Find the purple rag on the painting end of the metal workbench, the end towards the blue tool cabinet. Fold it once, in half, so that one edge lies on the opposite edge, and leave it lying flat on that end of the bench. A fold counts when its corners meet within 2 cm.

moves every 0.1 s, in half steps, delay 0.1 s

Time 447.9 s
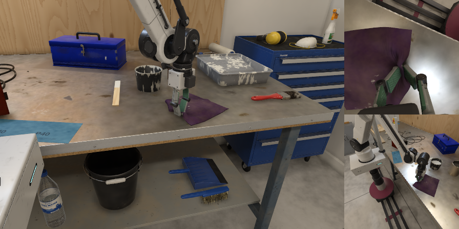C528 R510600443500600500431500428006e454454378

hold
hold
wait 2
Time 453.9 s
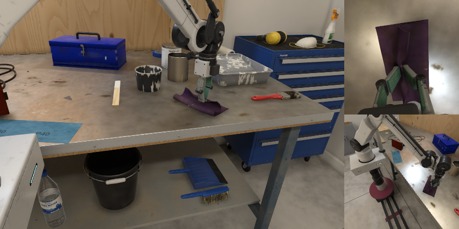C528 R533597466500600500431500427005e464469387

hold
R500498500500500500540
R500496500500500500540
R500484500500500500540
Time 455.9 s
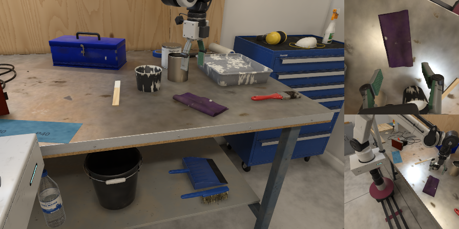C528 R522566470500600500431500427084e451453379

hold
hold
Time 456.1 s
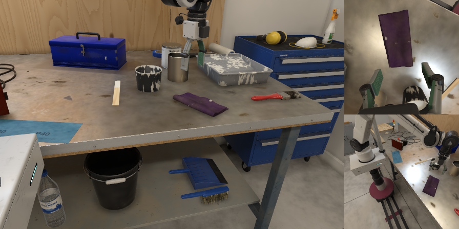C528 R522566470500600500431500427084e451453379

hold
hold
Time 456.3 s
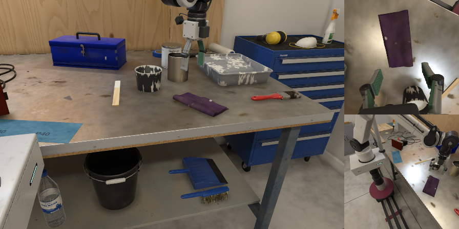C528 R522566470500600500431500427084e451453379

done
